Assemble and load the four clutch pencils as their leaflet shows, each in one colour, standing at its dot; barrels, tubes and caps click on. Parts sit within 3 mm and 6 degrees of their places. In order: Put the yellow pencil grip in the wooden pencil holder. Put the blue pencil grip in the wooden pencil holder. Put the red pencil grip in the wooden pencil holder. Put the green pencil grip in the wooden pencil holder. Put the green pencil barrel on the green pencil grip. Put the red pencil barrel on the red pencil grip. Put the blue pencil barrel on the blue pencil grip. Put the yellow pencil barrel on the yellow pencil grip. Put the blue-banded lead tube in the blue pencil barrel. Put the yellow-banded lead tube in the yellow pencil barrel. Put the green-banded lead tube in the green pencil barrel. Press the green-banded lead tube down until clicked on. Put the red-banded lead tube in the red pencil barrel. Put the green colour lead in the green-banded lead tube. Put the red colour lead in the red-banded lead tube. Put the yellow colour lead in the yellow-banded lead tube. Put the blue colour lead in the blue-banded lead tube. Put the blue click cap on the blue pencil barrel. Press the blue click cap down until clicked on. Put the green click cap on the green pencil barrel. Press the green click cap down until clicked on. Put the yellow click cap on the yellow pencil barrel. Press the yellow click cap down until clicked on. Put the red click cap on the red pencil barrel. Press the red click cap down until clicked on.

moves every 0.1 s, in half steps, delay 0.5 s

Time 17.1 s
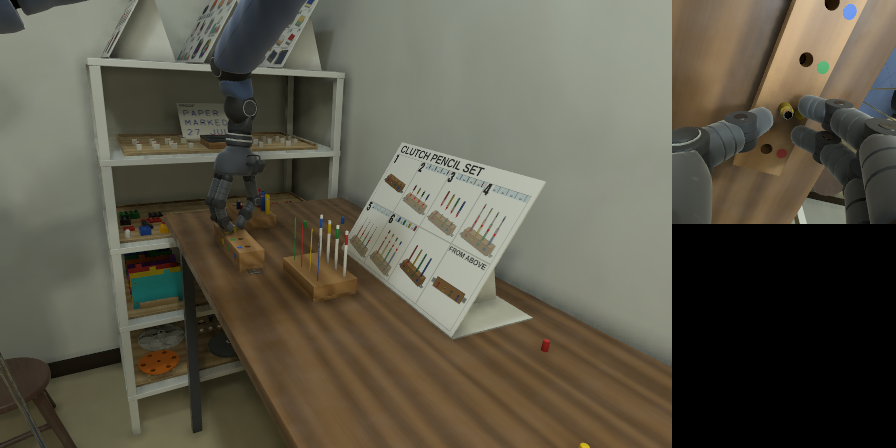C519 R443587498494599487435486425020t500478677i515521678m485519678e494448425

R497478500
R497464503
R493458518501500498500
R490462536
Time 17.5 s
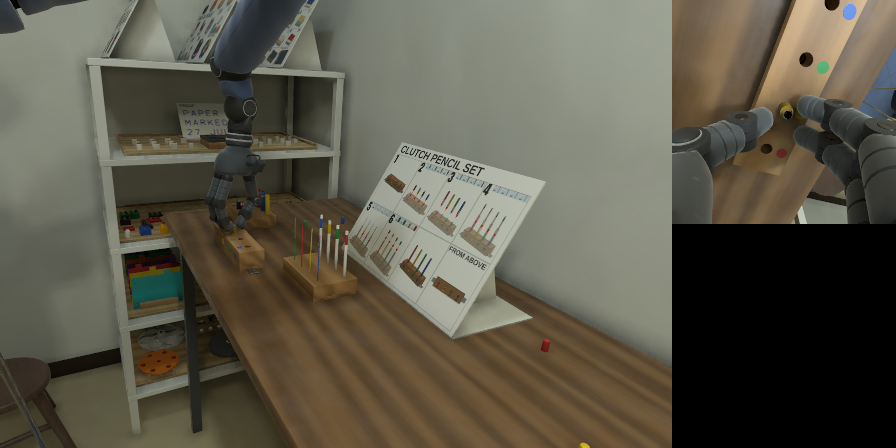C519 R443587498494599487435486425020t500478677i515521678m485520678e494448425

R487474559501500498500
R484484578503500497500e461498553
R481488594e450502565
R479484603503500497500e442500569
